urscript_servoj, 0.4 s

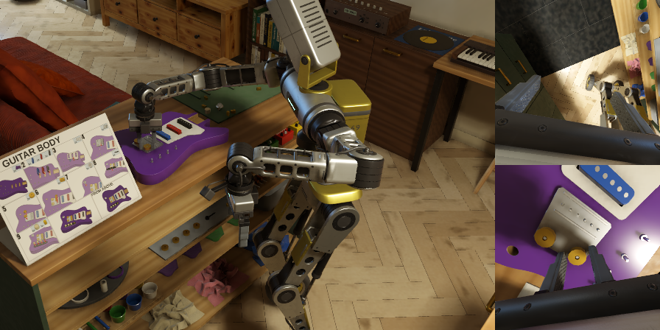R joints 71 30 -65 67 -111 98 128, 558 -221 65, 0 0 -100, -99 11 0, 35. L joints -15 111 23 99 111 -92 17, 379 432 236, 0 0 -100, 0 -100 0, 110. Torso joints 425. Base. Camera 633 1447 1189, -21 -78 -59, -97 23 4
servoj([1.2473, 0.5276, -1.1286, 1.1715, -1.9367, 1.7049, 2.2401]) # right
rq_move(173) # right
servoj([-0.2688, 1.9431, 0.3955, 1.7323, 1.9416, -1.6138, 0.2934]) # left
rq_move(0) # left
set_torso([0.425])
set_base([0.000, 0.000, 0.0000])

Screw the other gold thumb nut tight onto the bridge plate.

servoj([1.2650, 0.5351, -1.1640, 1.1752, -1.9104, 1.6889, 1.8436]) # right
